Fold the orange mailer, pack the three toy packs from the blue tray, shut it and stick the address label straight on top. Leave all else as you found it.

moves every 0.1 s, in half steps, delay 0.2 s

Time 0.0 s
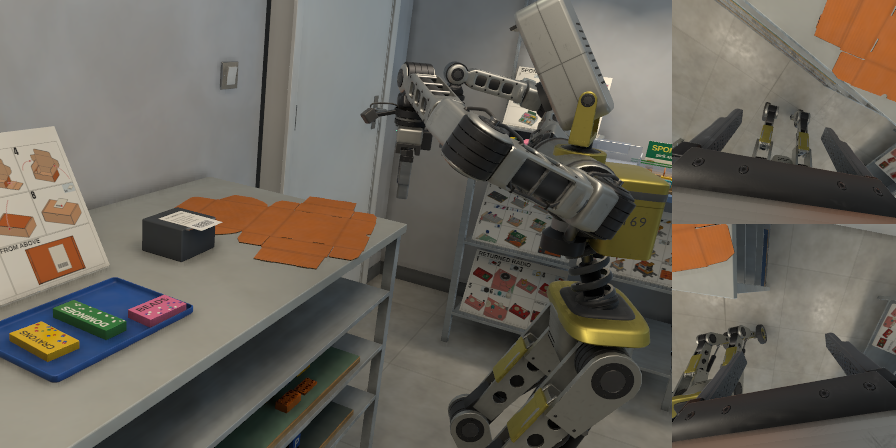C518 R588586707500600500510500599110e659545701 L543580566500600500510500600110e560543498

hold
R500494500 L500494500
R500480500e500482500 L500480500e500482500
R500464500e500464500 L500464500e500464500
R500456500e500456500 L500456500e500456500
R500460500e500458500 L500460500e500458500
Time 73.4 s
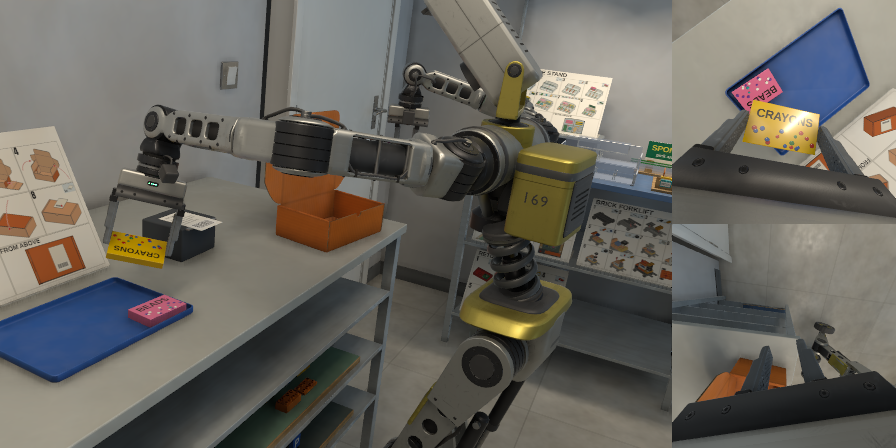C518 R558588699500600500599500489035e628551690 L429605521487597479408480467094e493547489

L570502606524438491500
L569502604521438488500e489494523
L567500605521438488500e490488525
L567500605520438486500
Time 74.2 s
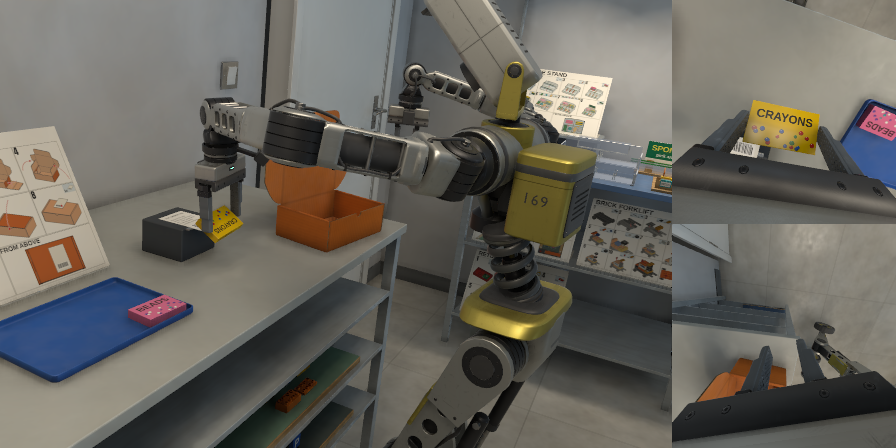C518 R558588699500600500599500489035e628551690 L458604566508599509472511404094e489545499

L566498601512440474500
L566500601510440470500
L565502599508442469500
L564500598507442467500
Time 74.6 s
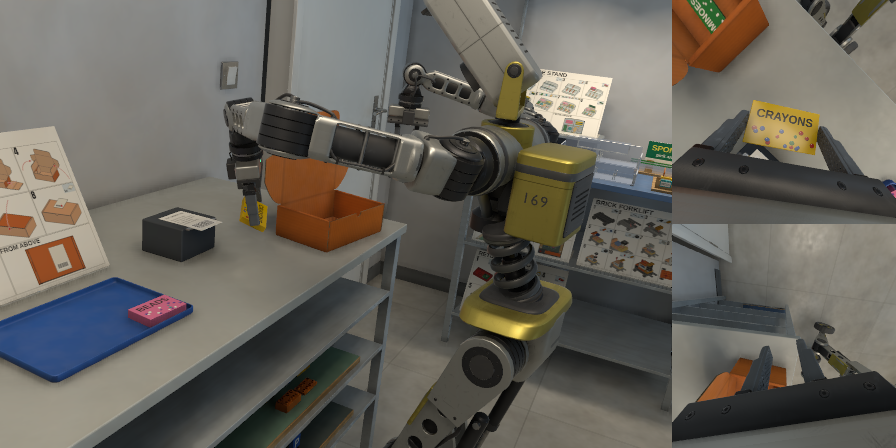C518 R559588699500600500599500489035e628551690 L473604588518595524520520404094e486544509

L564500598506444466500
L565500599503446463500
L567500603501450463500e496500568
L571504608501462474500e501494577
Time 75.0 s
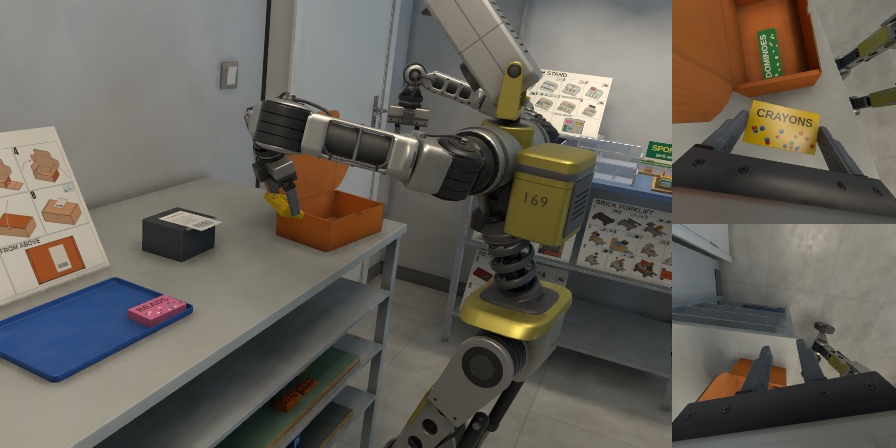C518 R558588699500600500599500489035e628551690 L487605609529588538562513422094e484545520

L575506609503476484500e507494592
L577508608501490491500
L578510605
L578512605
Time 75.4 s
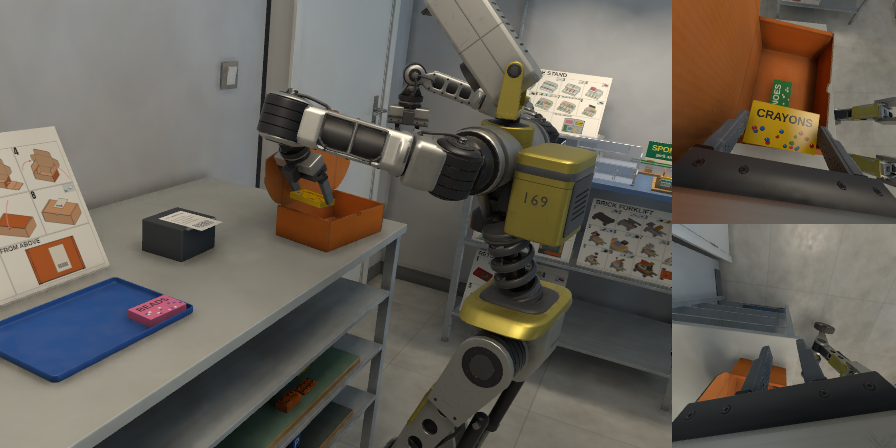C518 R559588699500600500599500489035e628551690 L503605632534582545580501440094e485544540

L575518602
L557550579
L536584551
L514594525
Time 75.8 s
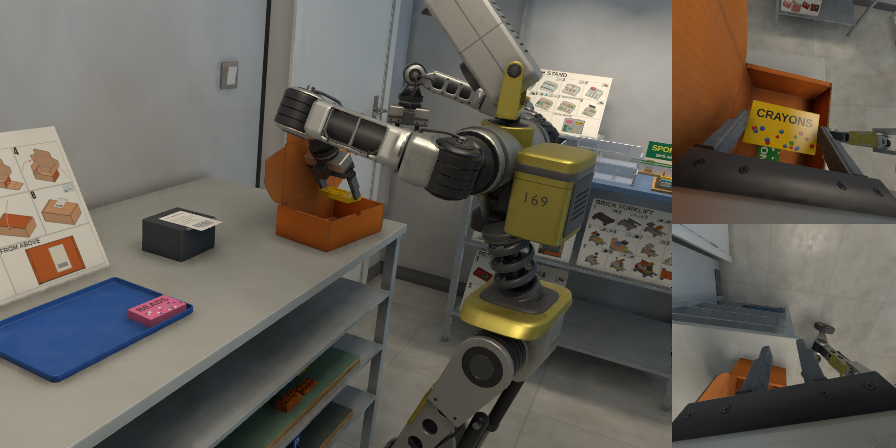C518 R559588699500600500599500489035e628551690 L519609654535582545580500440094e493547562

L503582507
L497558499
L497534499
L498516501
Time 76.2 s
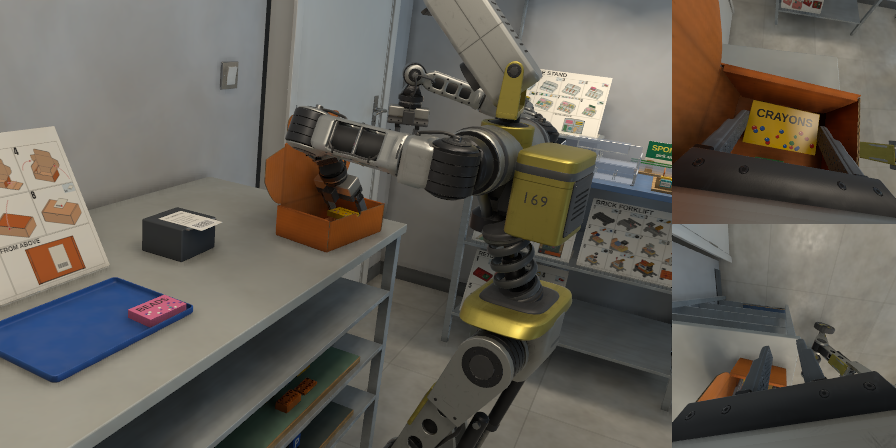C518 R558588699500600500599500489035e628551690 L523627659534582545580500440094e495558567

hold
hold
L500500500500500500500
hold
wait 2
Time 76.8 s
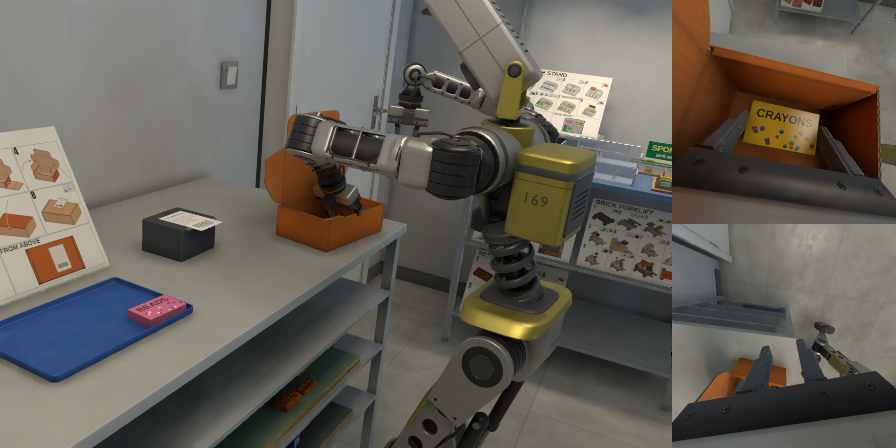C518 R558589699500600500599500489035e628551690 L523630659535582546580500440094e495559567

L500500500500500500510
L500500500500500500508
L500498500
L500472500501500502500
L497438499
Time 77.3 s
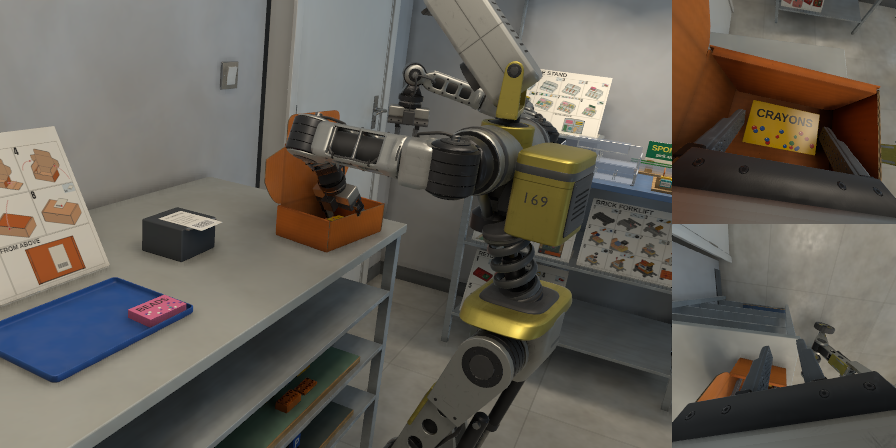C518 R559588699500600500599500489035e628551690 L523630659535582546580500440102e495559567

L488410485
L477398466
L453422437
L431460408
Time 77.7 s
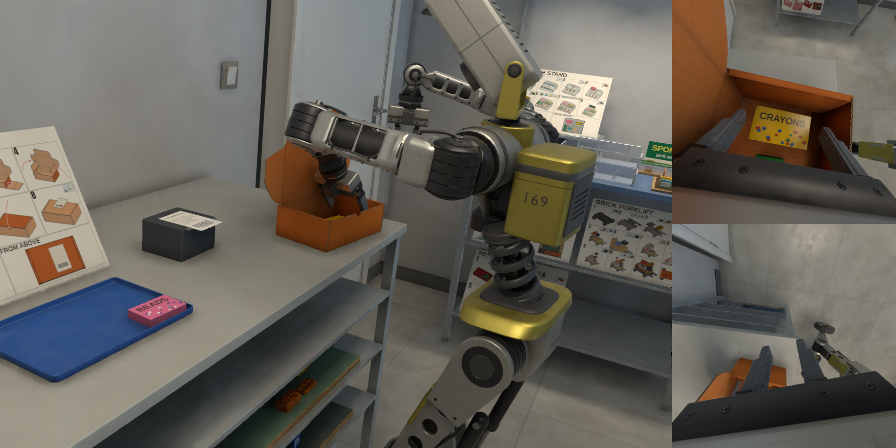C518 R559588699500600500599500489035e628551690 L521615657534582546580501440102e493547561

L419484392
L417488388
L419492387496500501500
L423494386494500502494
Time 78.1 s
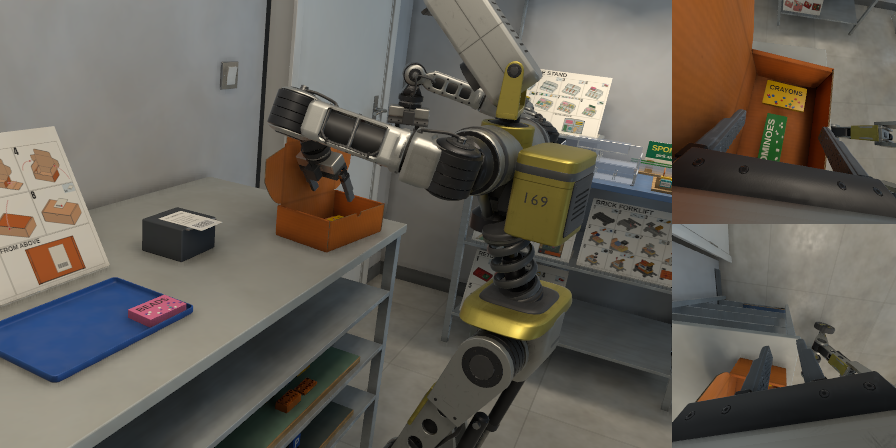C518 R558588699500600500599500489035e628551690 L506606637534582546580501440102e485544538

L427498380489500506500
L429500375485498510496
L433502373481498511500
L435502373481498511495
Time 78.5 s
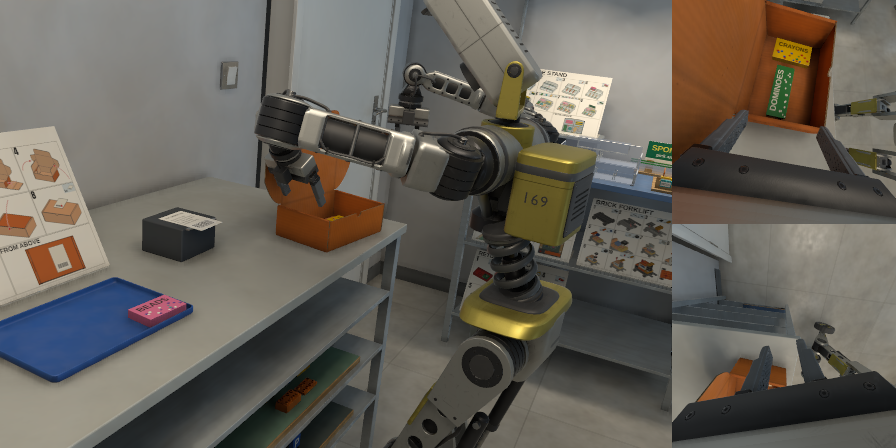C518 R558588699500600500599500489035e628551690 L490604612530585542581501441091e485544516

L432504372481498511500
L432508372481498511497
L431512374483498511500e525504435
L431518374482496509496
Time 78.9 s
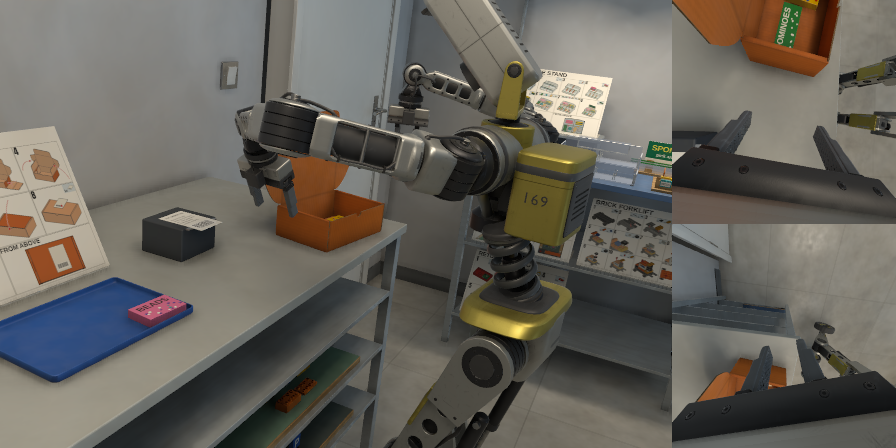C518 R559588699500600500599500489035e628551690 L476604585522592531582500442083e489544499

L429520375482496509500
L429522375483498511496
L429522375485498510500
L431522372485498510497
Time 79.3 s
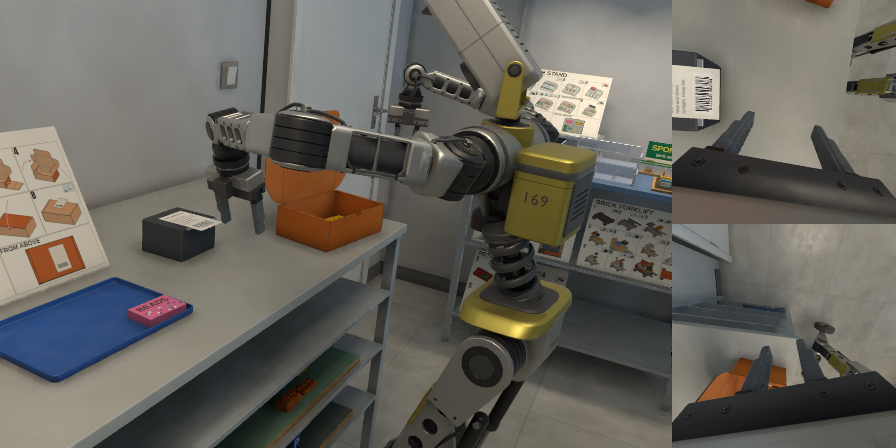C518 R558588699500600500599500489035e628551690 L461608558515597521583499444075e495547487

L431520372485498510500
L429520375485498510496
L430520377483498513500
L433520378483498513500
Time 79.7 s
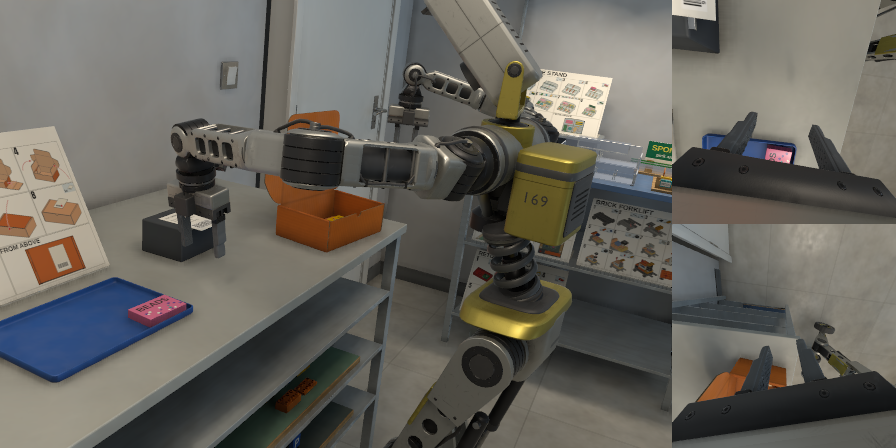C518 R559588699500600500599500489035e628551690 L446612531507599511584500446068e499551480

L446516401486498509500
L461512429491498505500
L477506462
L492504484496500501500
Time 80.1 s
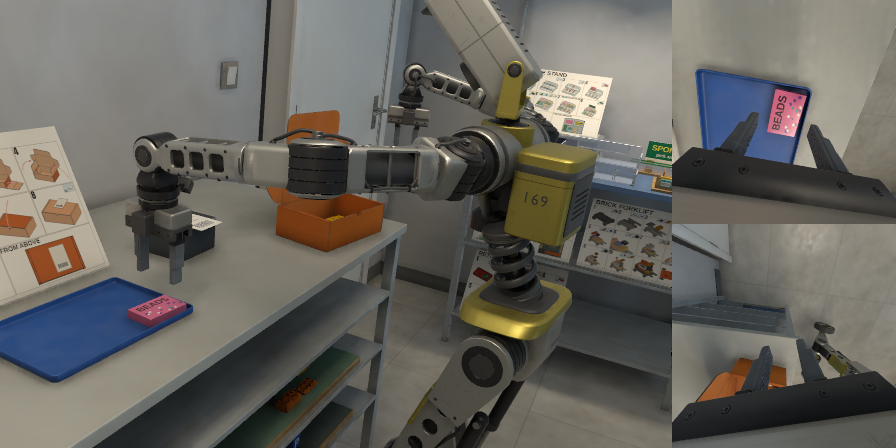C518 R558588699500600500599500489035e628551690 L435615510501600502585500447069e499552479

L499502496
hold
L501502502500500500497
L505514507
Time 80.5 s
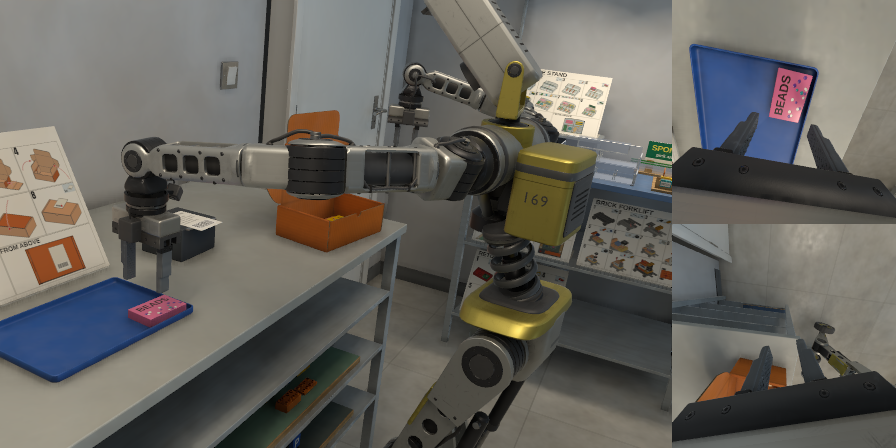C518 R559588699500600500599500489035e628551690 L432616505500600500585500447069e499553479

L511530513500500500497
L514546514
L511556513500502500500
L507548508
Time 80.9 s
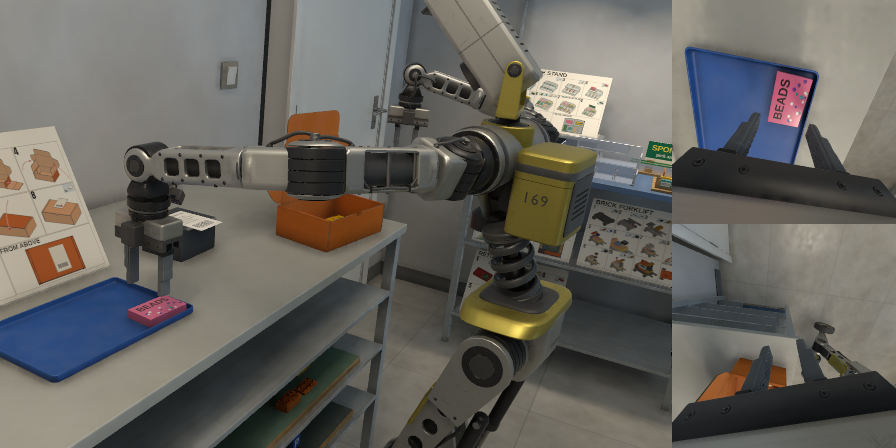C518 R558588699500600500599500489035e628551690 L433620507500600500585500447064e499554479

L503532503
L497516503
L491506505
L490502508
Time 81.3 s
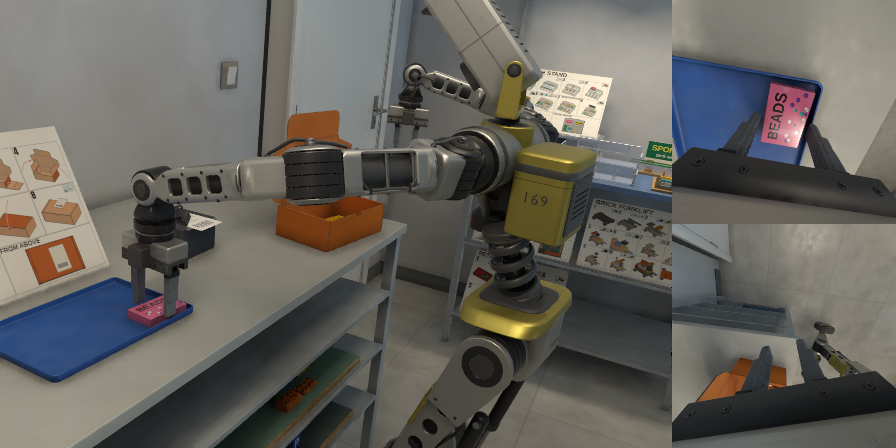C518 R558588699500600500599500489035e628551690 L435629508500600500584500446064e498555480

L491504505
L494506502
L496510501501500502500
L498510501
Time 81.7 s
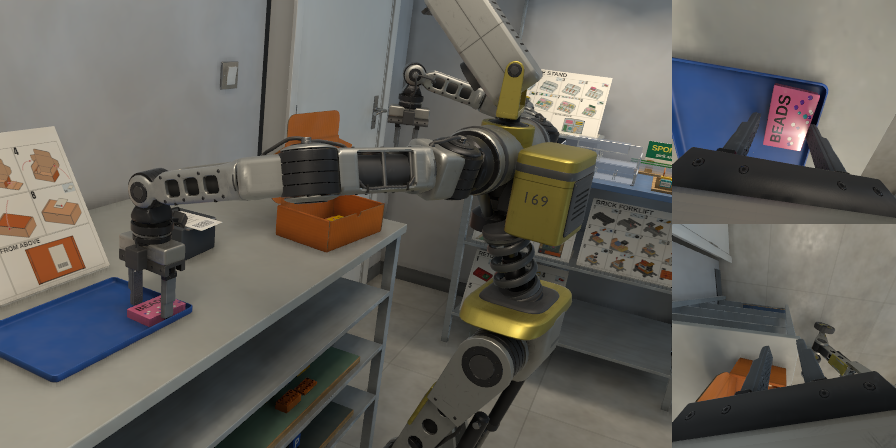C518 R559588699500600500599500489035e628551690 L433630509500600500584500446064e497555482

hold
hold
L500498500500500500479
hold
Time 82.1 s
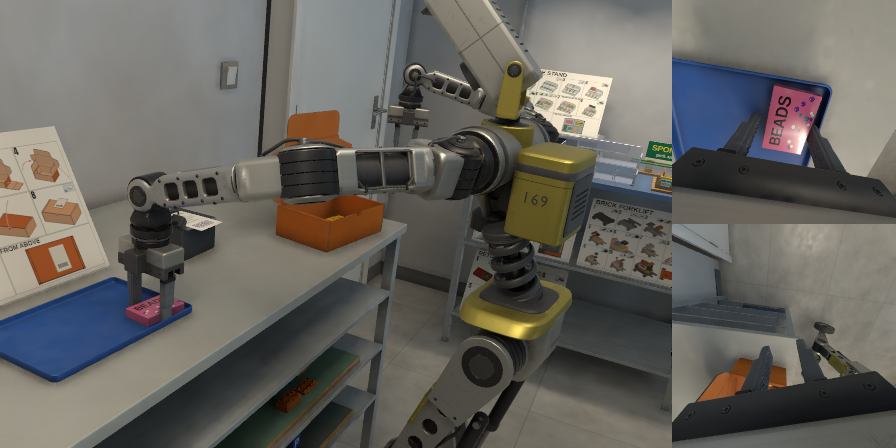C518 R559588699500600500599500489035e628551690 L433631510500600500584500446064e496556482

L500500500
hold
hold
hold
L500476500
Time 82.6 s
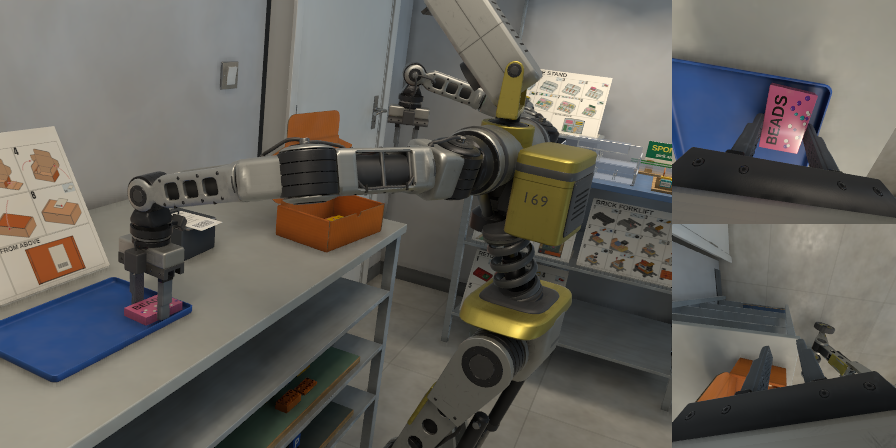C518 R558588699500600500599500489035e628551690 L433631510500600500584500446053e497556482

L503450503
L513422523e509478490
L525410548e508474493
L541428581500502500500e501476502
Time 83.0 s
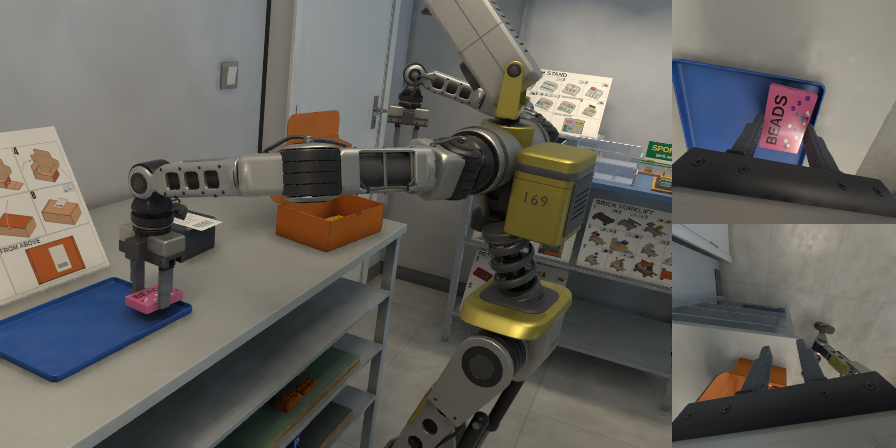C518 R558588699500600500599500489035e628551690 L433624510499600500584501446053e497555481

L555460607
L561478618499504498500
L563480622
L565480621
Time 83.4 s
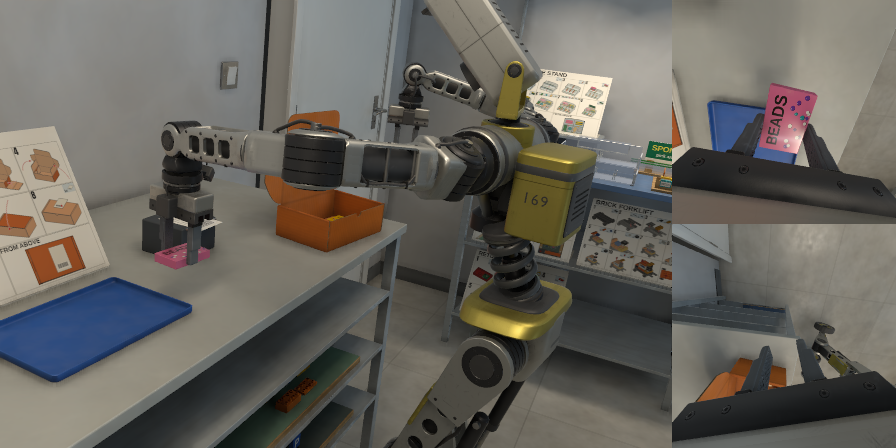C518 R558588699500600500599500489035e628551690 L444610533499600500584501445053e497549483

L562478620502502499500
L562478620502504499500e473466566
L562478620
L562478620500502500500
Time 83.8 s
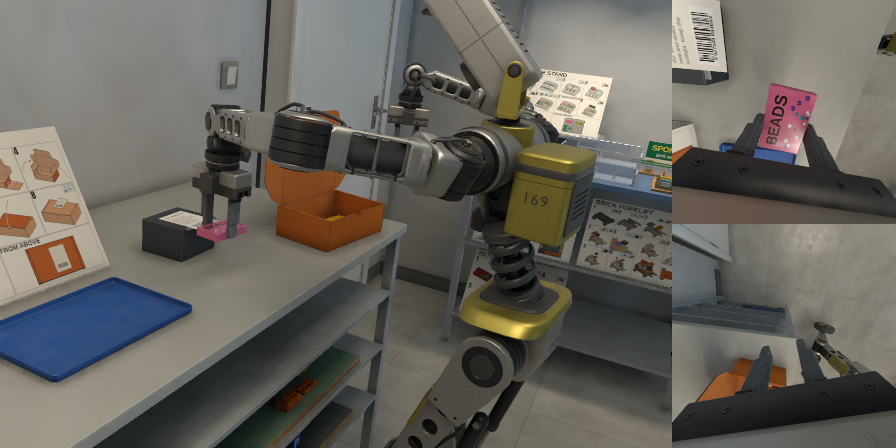C518 R558588699500600500599500489035e628551690 L458606559499600500582501443053e491543495

L562480620500504500500
L560486620
L560492620502502499500
L560496621502502499500
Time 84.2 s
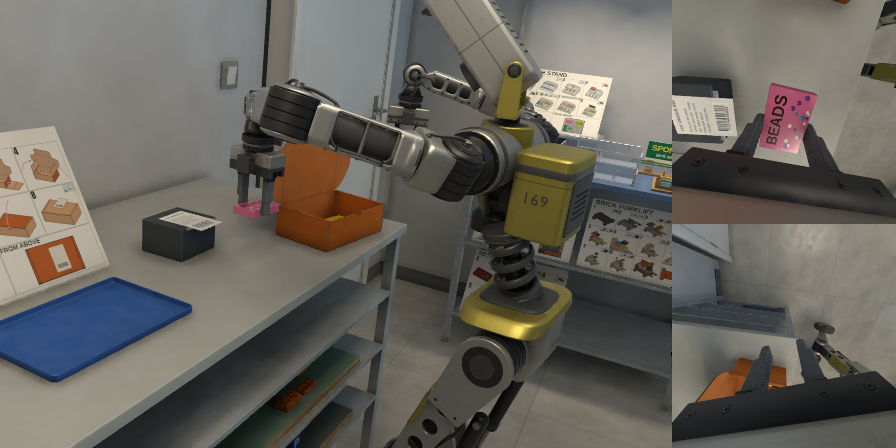C518 R558588699500600500599500489035e628551690 L471602585499600499581501442053e486538515

L562500620502504499500e508486612
L568504618
L571506614
L576512610
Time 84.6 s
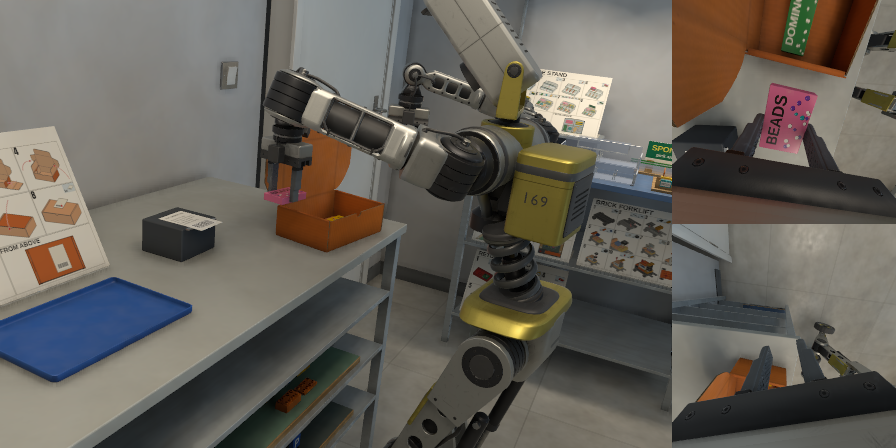C518 R558588699500600500599500489035e628551690 L485602611499600500580500440053e488535540

L575520604
L561550584
L543584557
L519594527
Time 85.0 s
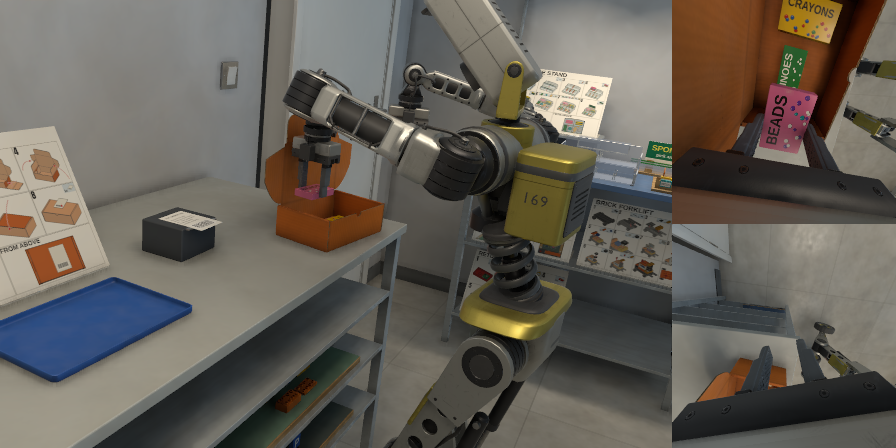C518 R559588699500600500599500489035e628551690 L501607633499600500580500440053e495539562

L503584507
L497560499
L497538497
L497518499
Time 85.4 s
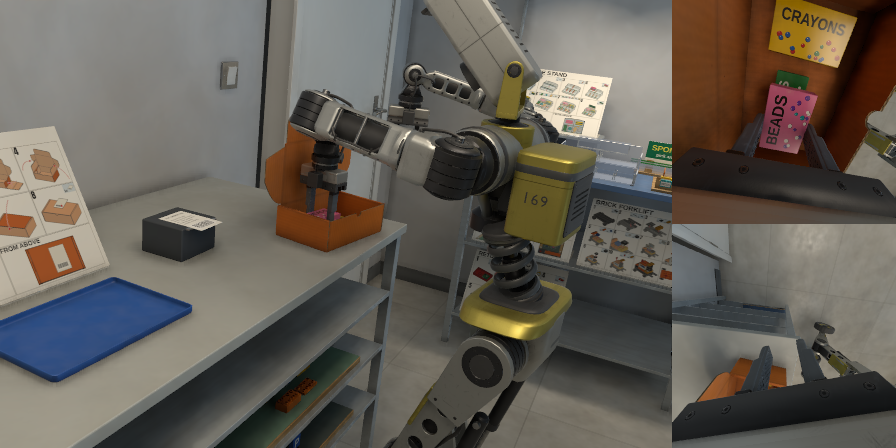C518 R558588699500600500599500489035e628551690 L504624637500600500580500440053e497547568

hold
hold
L500502500500500500510
hold
hold
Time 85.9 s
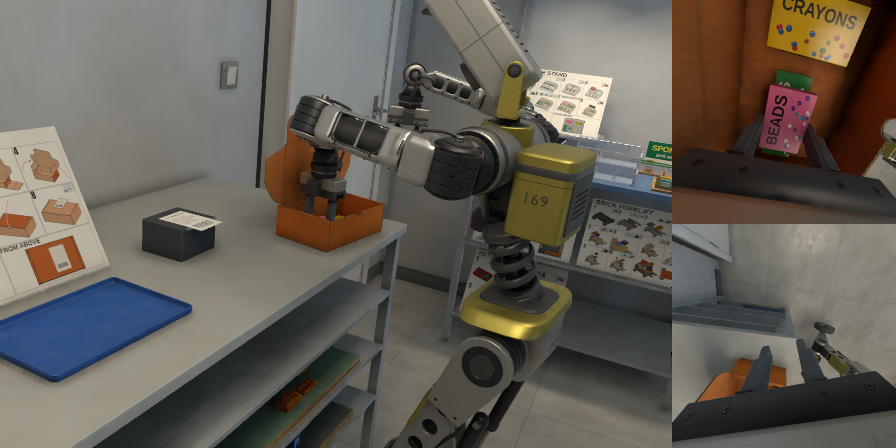C518 R558588699500600500599500489035e628551690 L503627636499600500580501440053e497550568

hold
L500480500
L500444500
L500418494500516500496
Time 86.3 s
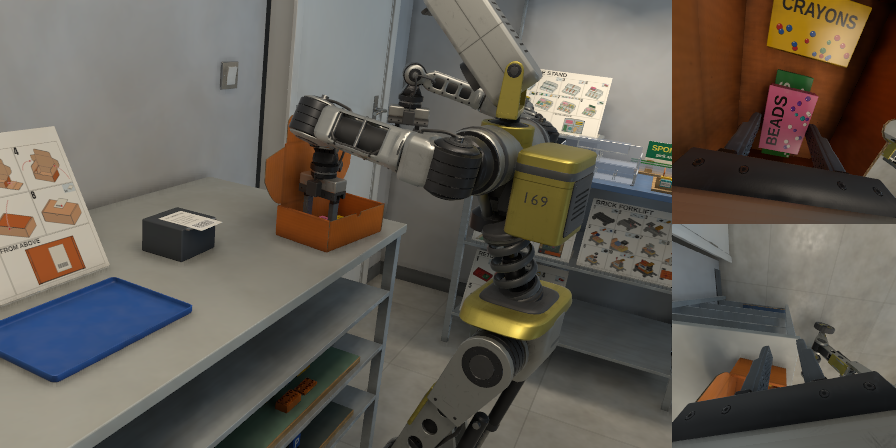C518 R559588699500600500599500489035e628551690 L503627636499600500580501440063e497550568

L500414483500540500500
L502428476501556497497
L503448473501564497500
L502464471502568499496
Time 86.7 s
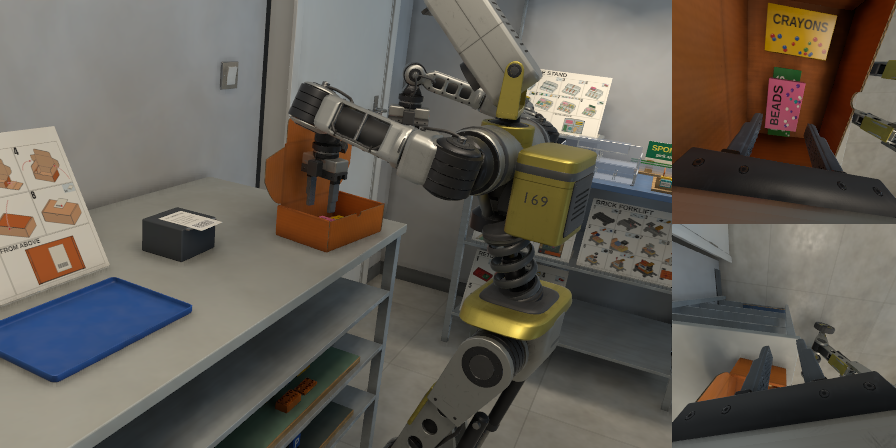C518 R559588699500600500599500489035e628551690 L503612635499600501571501430059e496542564

L500472472502568499500
L500474472503566501496
L500476472503566501500
L500476472503568501496
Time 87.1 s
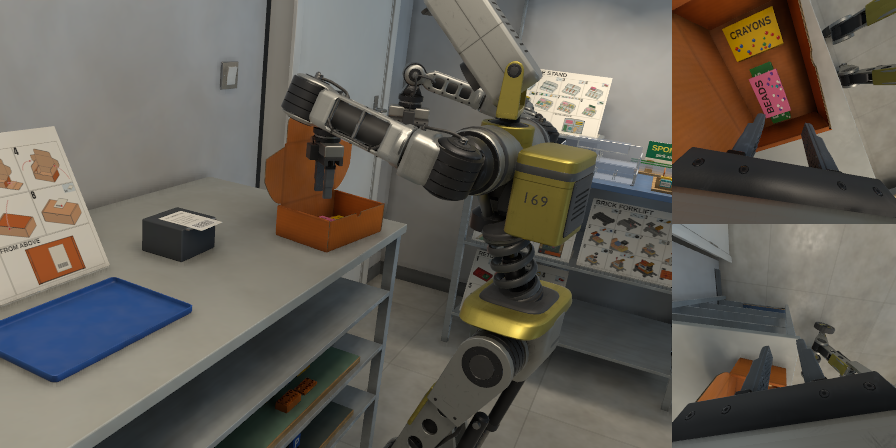C518 R558588699500600500599500489035e628551690 L504602628501600502523502403048e492538555

L500476472502568499500
L499476475504568499500
L495476476504568500500
L493476477503568503496e494492472
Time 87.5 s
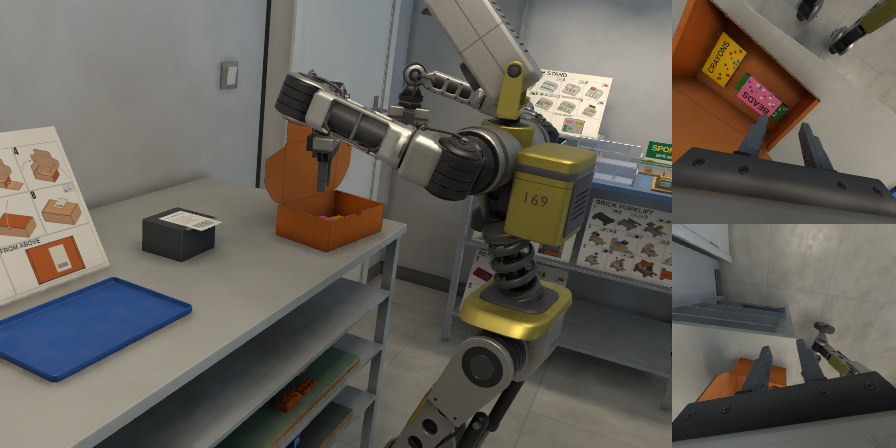C518 R558588699500600500599500489035e628551690 L504598623502600504479504402044e490538550

L490476480503566503500
L487476483503566503500
L484476485505568502500
L484476485505568502500
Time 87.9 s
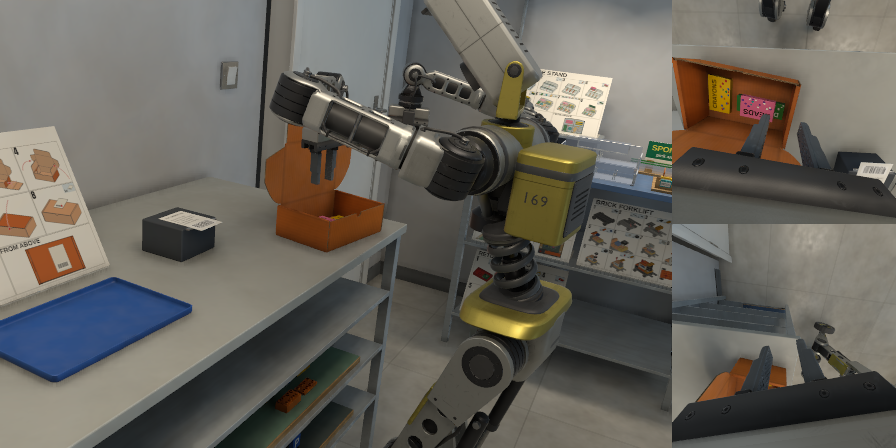C518 R559588699500600500599500489035e628551690 L502592617503600506430506429040e488537543

L480476486503568503500
R488496492498506501500 L479474489503568503497
R466486478496518501500 L479476489505568502500
R442476460495530504500 L477476489506568504500
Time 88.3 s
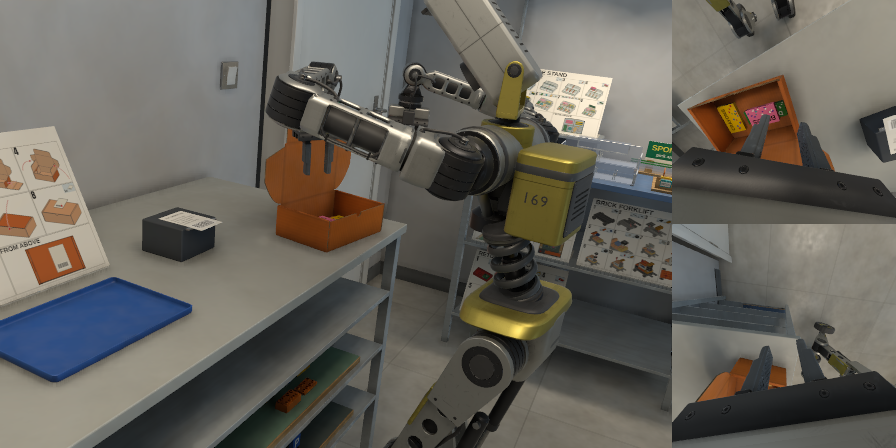C518 R558588699500600500599500488035e627551691 L498586614504600507404506473038e487538539

R422466446493540505500 L475476490506566504500
R413462439489546506500 L472476493506566504500
R409464440489548504500 L466476500506568504500
R405470459491540504500 L448480522504558505500
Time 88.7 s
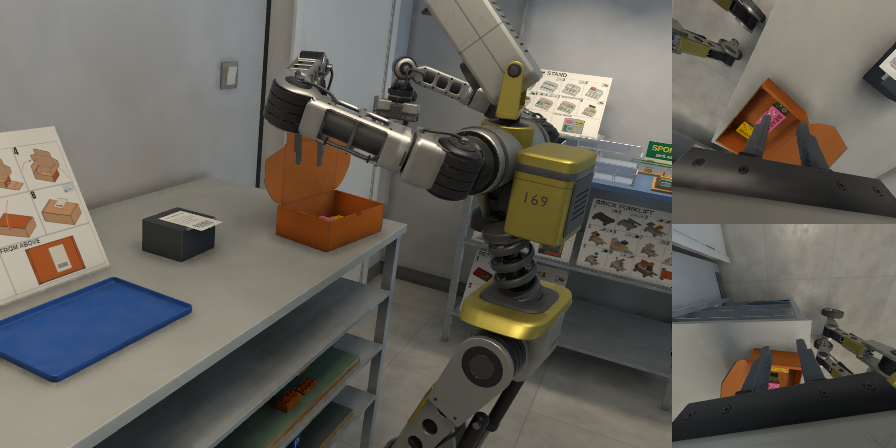C518 R545582689496600496593502464035e614548690 L493581612505599509403503523037e486539536

R401480488494526502500 L428484553504540505500
R414490511497514503500 L426492564503524503500
R440498516 L441498554
R467500515 L464500535
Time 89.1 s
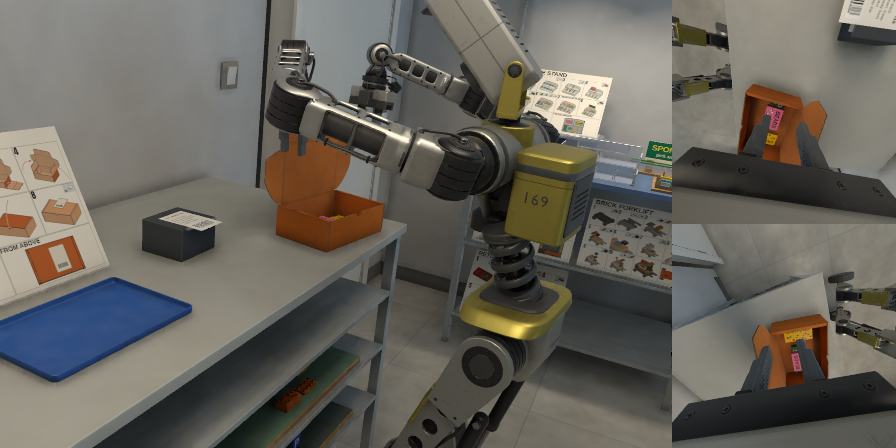C518 R524577683493599491581500442035e595544685 L480577619506599510418499557037e488540546

R488500507
L497502503
hold
L500500500500500500500
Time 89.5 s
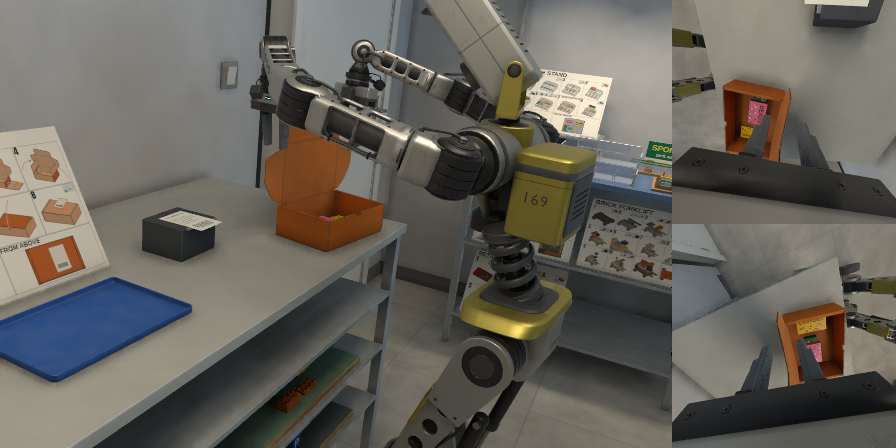C518 R518577685492599491581501441035e591544683 L474577625506599510419499559037e490540552

hold
hold
R499522503499500498500 L499520503
R498542505 L499542503499500498500
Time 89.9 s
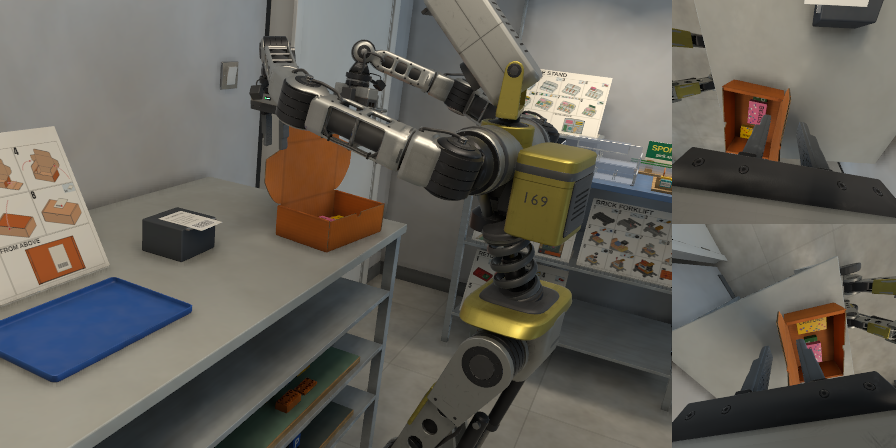C518 R518577685492599491581502441035e591544683 L474577625506599510419499559037e490540552

R498548507497498499500 L497548503
R500538504497498499465 L496538501499498498463
R501522502 L498520501
L500508500500500500500
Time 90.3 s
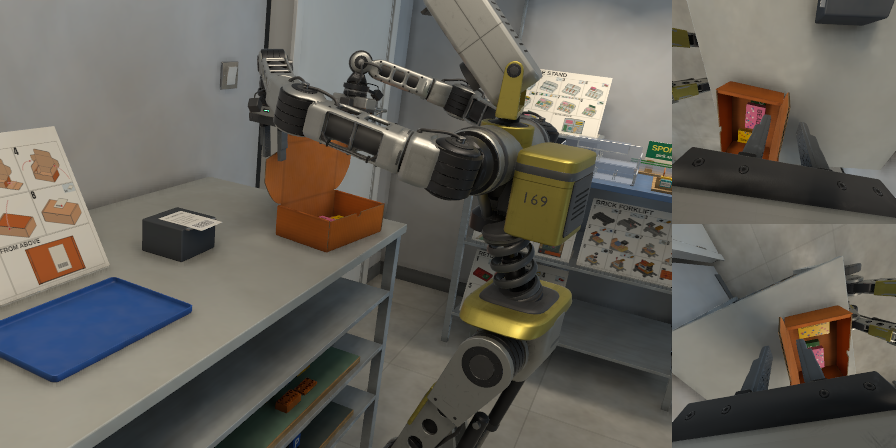C518 R518585686493599490581500442035e591548684 L474585626507599510419500559032e489544552

hold
R500500500500504500500 L502502499500498500500e500492496
R503500497500516500500e510492503 L505502496500484500500
R508500493503530501500 L511502494500470500500
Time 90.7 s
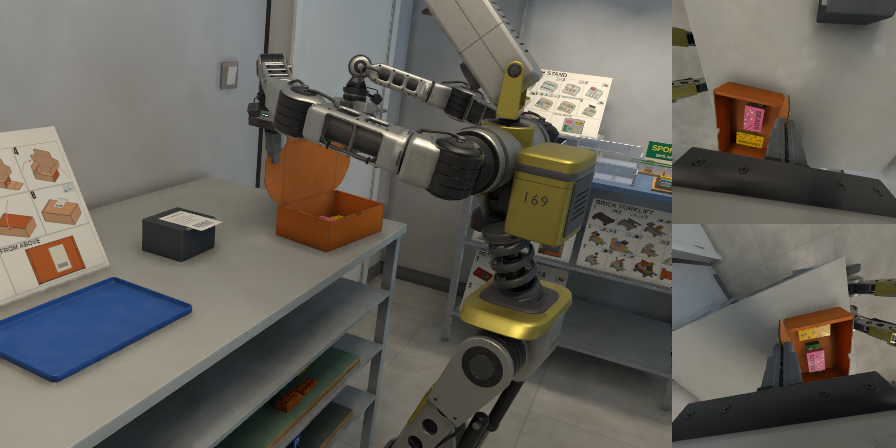C518 R518586686493599490581499441002e591548684 L474586626507599510419500559002e489544552

R511500489503544501500 L514502492501458502500
R511500485500554500500 L519502493501448502500
R513500482500556500500 L519502495500442500500
R510500481500556500500 L520502497500442500500
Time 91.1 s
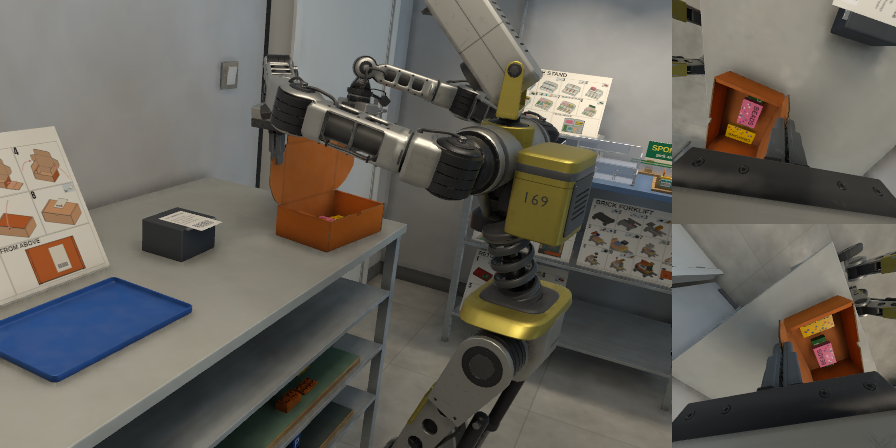C518 R520586684489599493559501419002e596548686 L476586624503599512405499532002e488542547

R507500480500558500500 L521502499500442500500
R506500481500558500500 L522502500500444500500
R503500480500558500500 L520502503500444500500
R501500480500558500500 L521502505500442500500
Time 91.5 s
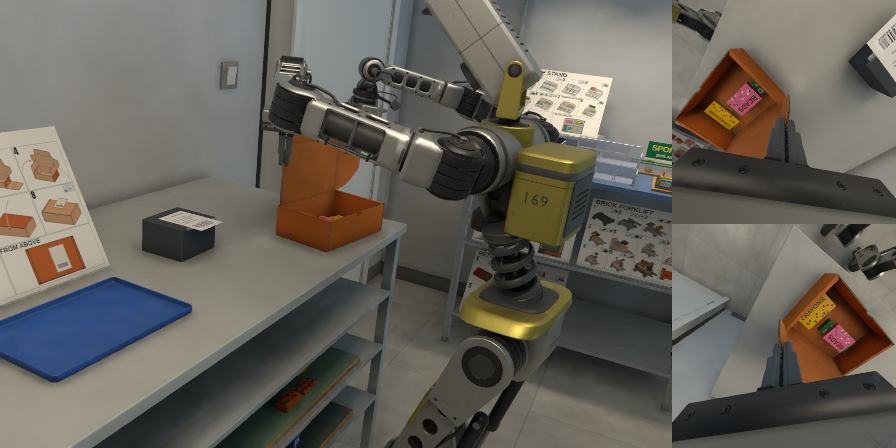C518 R522586680487599498525501403002e599547687 L480586623498599513400498494002e487541545

R499502479500558500500 L522502507502442499500
R499502479498556501500 L521502509502444499500
R497502480498556501500 L519502510502444499500
R497502480499556503500 L519502512503444501500
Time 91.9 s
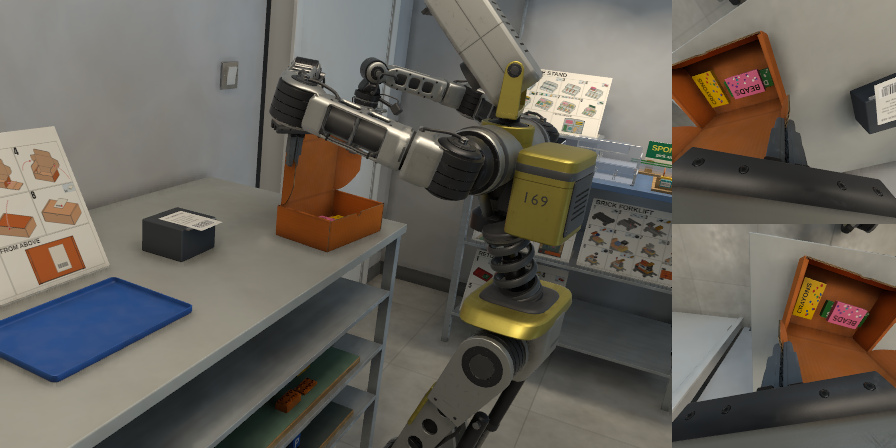C518 R522587675486599504478501403002e599546687 L485586625491599512414499448002e488538546

R502506476504552511500e506490500 L524508508509448507500
R509512473510546522500 L530514500517456517500
R522522473519532533500 L534522489526470529500
R530530472526518541500 L536530482530482536500
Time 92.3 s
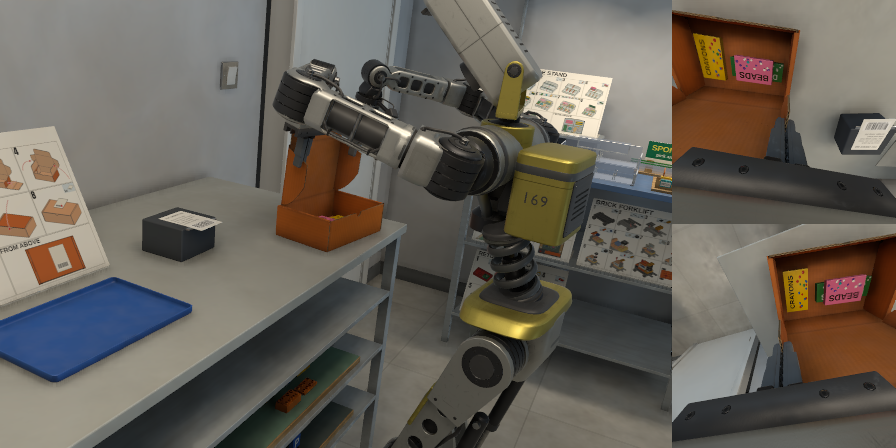C518 R522588670480597515442500418002e601545687 L490588626479597515440499420002e489536546

R535536474530508544500 L536538476533492541500
R532538477528502541500 L532540477530498540500e500494496
R523530483522500530500 L525534482522500530500
R515522488514500520500 L515524488516500520500
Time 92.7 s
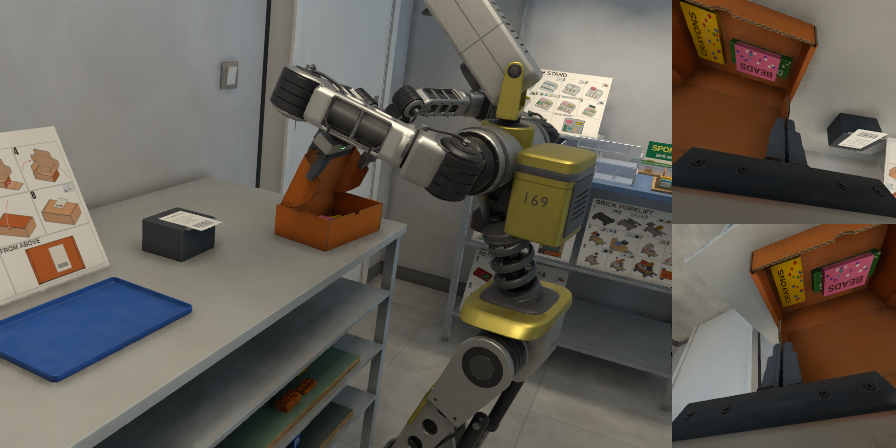C518 R529595665452580536437497423002e612550690 L498595621450580534446503416002e489534542

R504512494506500511500 L507514495508500510500
hold
R500500500499500498500
hold
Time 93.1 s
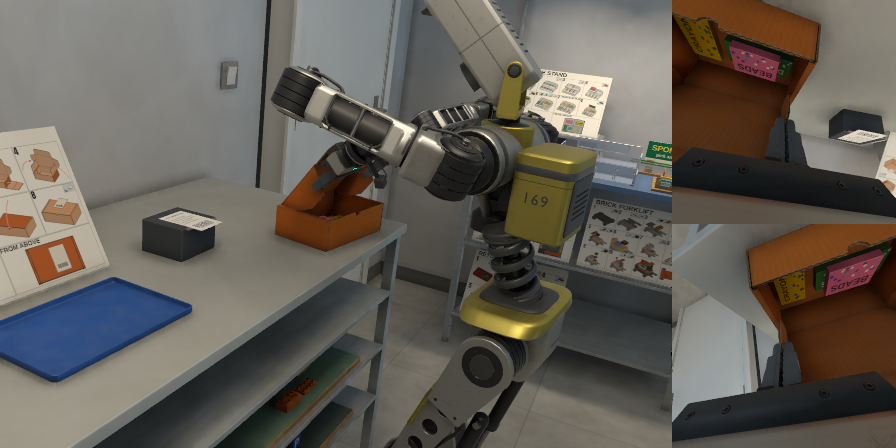C518 R531598663444572541437496422002e613553691 L500598620443572540446504416002e489535544

L500502500499500498514
L499502503
L501498502501498497500
L510476492504496494500
L518458480510496486503
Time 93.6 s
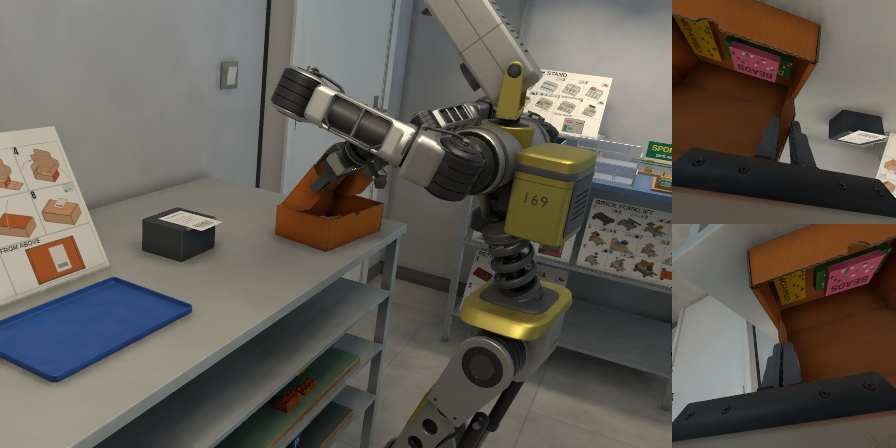C518 R531598663444572541437496422002e613553691 L500598620443572540446504416016e489535544

L513458478520492469500
L503470484530486455500e482516413
L496480491531486446500
L495482493532488443504
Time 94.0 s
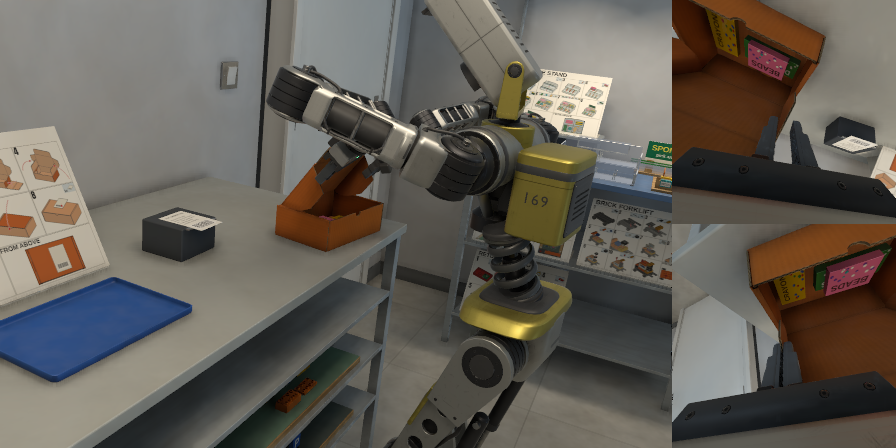C518 R531598663445572541437496422002e613553691 L502590616456577547455527415019e486535531

L493482492532488443500
L495482491529490442500
L495484491529492442500
L493484492529494440504e513538427
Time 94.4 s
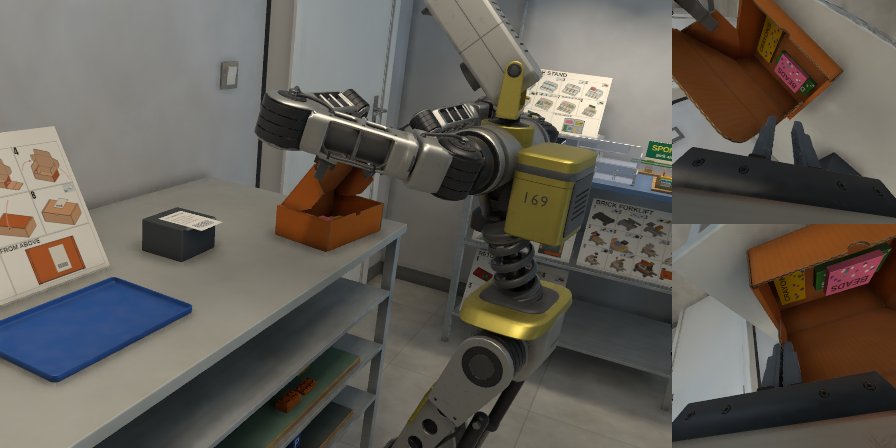C518 R531598663444572541437496422002e613553691 L501586615481577561478557421023e485543516

L495482491527498441500
L495482491527500441500
L493482492526502439500
L493482492526506439504
